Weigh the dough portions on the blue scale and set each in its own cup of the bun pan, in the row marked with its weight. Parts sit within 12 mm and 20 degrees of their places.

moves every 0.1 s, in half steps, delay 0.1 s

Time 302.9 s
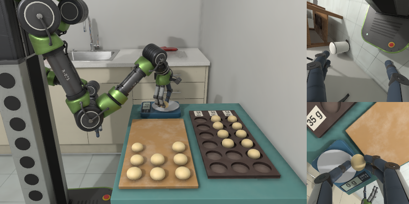C522 R511604511500600499446499416028t500476645i512522646m488522646e438598466 L423660541520576438476565572126t500575645i512426647m488426647e336573564

R508516594503496500500
R506526573503496500500
R505528543
R501524520
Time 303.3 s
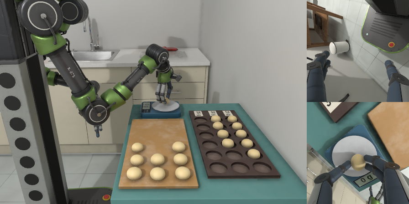C522 R512609526499600499448499414028t500477645i512522646m488522646e440596471 L423660542520576438476565572126t500575645i512426647m488426647e336573564

R499514506
hold
hold
hold
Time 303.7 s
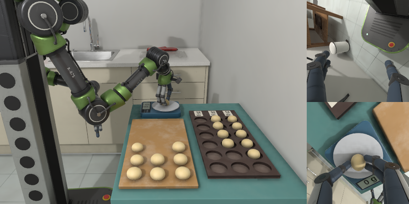C522 R512610527499600500448500414028t500477645i512522646m488522646e440596471 L423660541520576438476565572126t500575645i512426647m488426647e336573564

R499500498t500504499i500497499m500497499
R499502498t500499500i500499500m500499500
Rt500498500i500502500m500502500
Rt500497500i500503500m500503500
R499498498t500497500i500504500m500504500
Rt500495500i500506500m500506500
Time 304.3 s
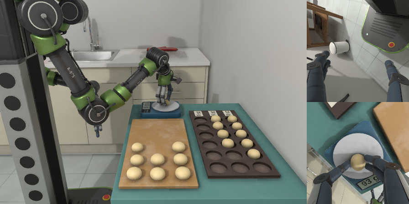C522 R512611527500600500448500414033t500474645i512524646m488524646e440596471 L423660541520576438476565572126t500575645i512426647m488426647e336573564

hold
Ri500504500
hold
R499498498
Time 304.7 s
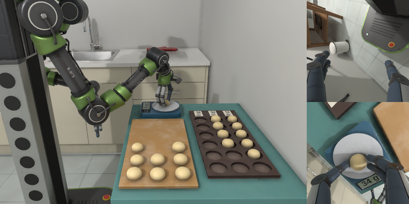C522 R512611527499600500448500414043t500469645i512529646m488529646e440596471 L423660541520576438476565572126t500575645i512426647m488426647e336573564

hold
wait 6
Rt500505500i500495500m500495500
hold
hold
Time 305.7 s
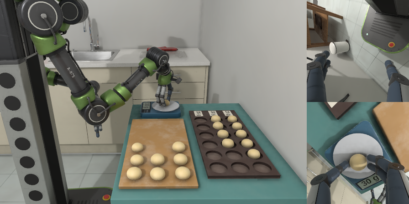C522 R512611527500600500448500414040t500471645i512528646m488528646e440596471 L423660541520576438476565572126t500575645i512426647m488426647e336573564

Rt500499500i500495500m500500501
Rt500502500i500499500m500499500
Rt500505499i500497499m500496499
Rt500508498i500497499m500495498
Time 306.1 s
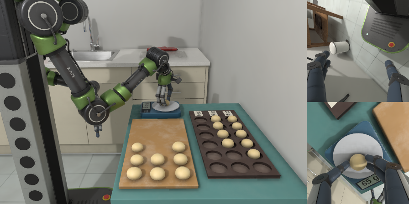C522 R512610527499600500448500414037t500472646i512525647m488527647e440596471 L423660541520576438476565572126t500575645i512426647m488426647e336573564

Rt500506499i500497499m500496499
R500494497t500505499i500496499m500496499
R502482493
R512472474t500506499i500495499m500495499
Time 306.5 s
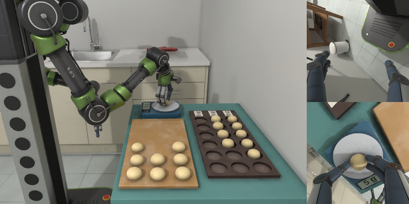C522 R512610526499600500448500414034t500475645i512525646m488526646e440596471 L423660541520576438476565572126t500575645i512426647m488426647e336573564

R527470449
R543476423i500494499m500494499
R551484405t500506498
R555492394i500494499m500494499
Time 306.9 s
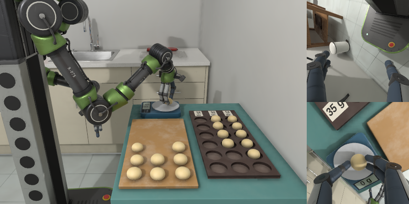C522 R518605517500600500448500414032t500475645i512524646m488525646e444595468 L423660542520576438476565572126t500575645i512426647m488426647e336573564

R557498390t500507498
R558498392499500498500
R558498392
R558498392i500494499m500494499
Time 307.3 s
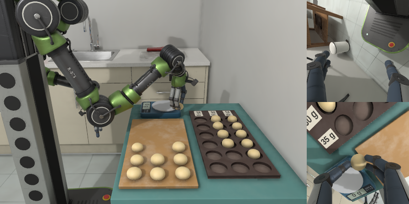C522 R529605497500600500448500414030t500476645i512523646m488524646e450594462 L423660541520576438476565572126t500575645i512426647m488426647e336573564

R557500393t500507498i500494498
R557498393
R557498393
R558498392500498500500
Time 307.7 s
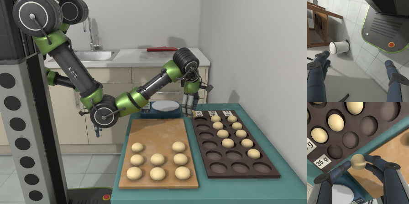C522 R540605477500600500448500414029t500476645i512523646m488523647e457591456 L423660541520576438476565572126t500575645i512426647m488426647e336573564

R558498392
R557498393
R557498393499500498500
R557498393
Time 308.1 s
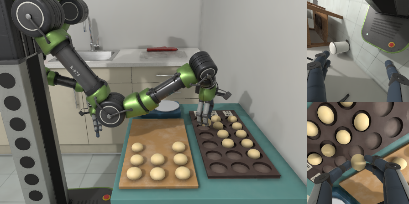C522 R549605460499600500449500414029t500477645i512523646m488523646e463587450 L423660541520576438476565572126t500575645i512426647m488426647e336573564

R557500393t500507498i500494498
R553508398
R550522407i500494499
R539540425m500494499
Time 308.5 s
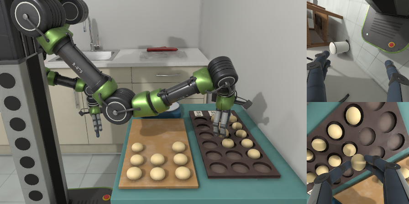C522 R561606438500600500449500414028t500477644i512522646m488523646e474578439 L423660541520576438476565572126t500575645i512426647m488426647e336573564

R525554448
R513554471
R505540488
R500522497
